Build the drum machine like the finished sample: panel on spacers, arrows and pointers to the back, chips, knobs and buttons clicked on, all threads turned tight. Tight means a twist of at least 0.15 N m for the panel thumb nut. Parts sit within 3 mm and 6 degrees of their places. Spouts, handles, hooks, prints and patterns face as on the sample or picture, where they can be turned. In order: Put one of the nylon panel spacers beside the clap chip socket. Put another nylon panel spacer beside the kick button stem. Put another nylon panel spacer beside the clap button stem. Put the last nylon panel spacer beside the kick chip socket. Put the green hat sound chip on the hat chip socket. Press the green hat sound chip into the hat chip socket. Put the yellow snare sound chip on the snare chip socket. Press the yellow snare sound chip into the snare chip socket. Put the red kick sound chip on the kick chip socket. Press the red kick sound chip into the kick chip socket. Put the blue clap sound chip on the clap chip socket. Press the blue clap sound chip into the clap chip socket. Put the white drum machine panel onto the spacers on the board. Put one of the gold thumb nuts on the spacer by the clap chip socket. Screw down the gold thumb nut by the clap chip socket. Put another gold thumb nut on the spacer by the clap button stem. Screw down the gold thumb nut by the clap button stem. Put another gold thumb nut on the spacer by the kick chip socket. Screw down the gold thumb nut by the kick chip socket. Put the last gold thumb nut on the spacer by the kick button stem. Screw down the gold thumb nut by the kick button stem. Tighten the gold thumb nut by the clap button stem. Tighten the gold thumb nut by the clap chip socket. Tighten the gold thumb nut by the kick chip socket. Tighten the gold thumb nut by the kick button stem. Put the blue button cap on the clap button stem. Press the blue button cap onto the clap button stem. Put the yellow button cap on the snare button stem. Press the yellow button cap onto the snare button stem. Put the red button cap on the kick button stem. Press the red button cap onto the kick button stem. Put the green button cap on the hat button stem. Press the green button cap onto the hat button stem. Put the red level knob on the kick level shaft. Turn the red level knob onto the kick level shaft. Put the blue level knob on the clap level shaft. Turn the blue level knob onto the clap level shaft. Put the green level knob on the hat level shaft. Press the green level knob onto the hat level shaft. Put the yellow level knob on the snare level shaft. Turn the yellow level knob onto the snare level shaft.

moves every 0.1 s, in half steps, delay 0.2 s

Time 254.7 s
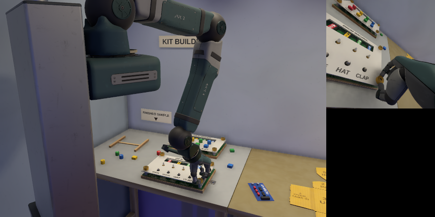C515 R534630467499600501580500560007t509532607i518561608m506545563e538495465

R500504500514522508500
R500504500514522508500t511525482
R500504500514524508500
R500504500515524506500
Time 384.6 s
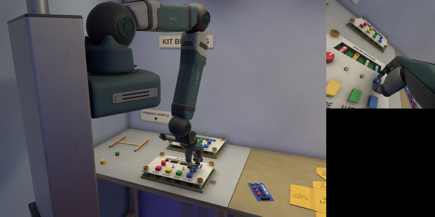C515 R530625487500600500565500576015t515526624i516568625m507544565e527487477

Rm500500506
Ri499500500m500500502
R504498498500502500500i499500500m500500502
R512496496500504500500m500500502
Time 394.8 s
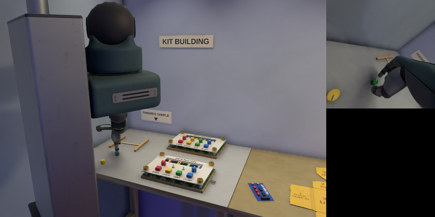C515 R444632545500600500482500598016t515526625i515569625m506544574e456494497

R500510500t500504500i500495500
Rt500504500i500495500
Rt500504500i500494500
Rt500505500i501494500
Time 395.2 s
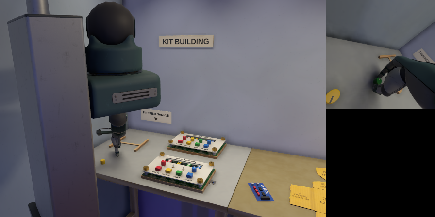C515 R444635545500600500482500598009t515530624i515564626m506544574e456496497

Rt501504499i501495499m500500499
Rt501509497i502491497m500500497
Rt501513495i502487495
Rm500500497
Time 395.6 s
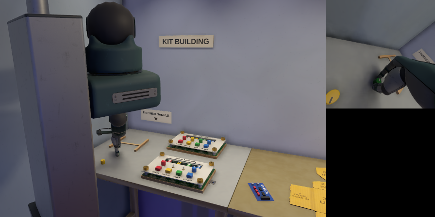C515 R444635545500600500482500598007t515531625i516561626m506544574e456496497

Rt502514496i502487496m500500497
Rm500500497
R501496498m500500497
R501484498
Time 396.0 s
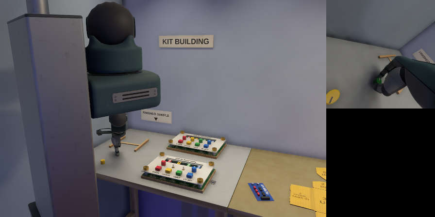C515 R444635545500600500482500598005t515532624i516560626m506544569e456496497

R501468498i501486495m500500497
R510444492500502500500
R524428483500504500500m500500497
R549440466500508500500
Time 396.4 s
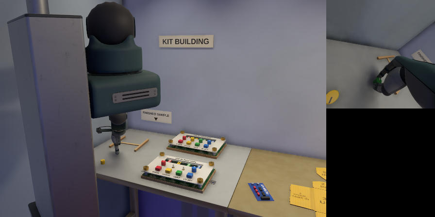C515 R444630545500600500483500598005t515532624i516560626m506544567e457489497

R571464452500514500500m500501498
R581484444500518500500
R584496444498518499500
R585500442498520499500
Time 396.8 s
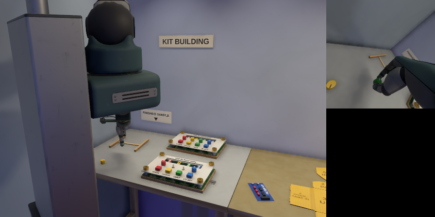C515 R456618537500600501491499600005t515532624i516560626m507545564e465478496

R586500441498520499500
R588500442500522500500
R588500442500524500500
R588502442500524500500
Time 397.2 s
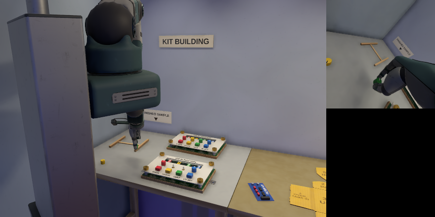C515 R473618524500600500505500600006t515532624i516560626m507545564e478477496

R588502442498526499500
R589500440498526499500
R589500440500528500500
R589500440500528500500
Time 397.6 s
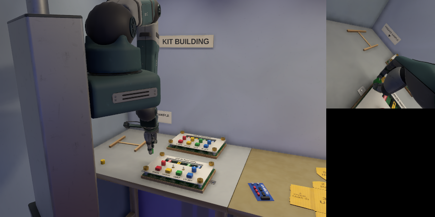C515 R491618512499600500524500597006t515532624i516560626m507545564e493478494

R587502439498528499500
R585504442500530500500
R580506446500528500500
R558512460498520499500
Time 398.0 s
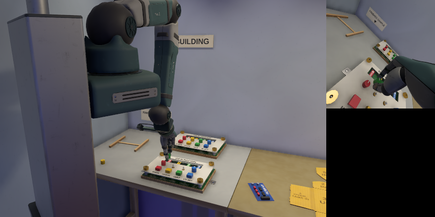C515 R510619499500600500545500589006t515532624i516560626m507545564e511480487

R534516475498512499500
R517512490
R508504496
R503500500501500498500
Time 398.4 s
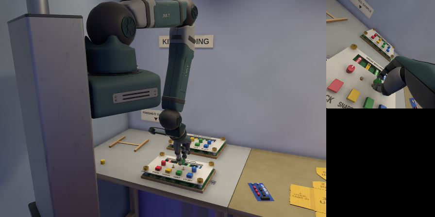C515 R520621492499600500556501583006t515532624i516560626m507545564e519483483

hold
R500500500
hold
hold
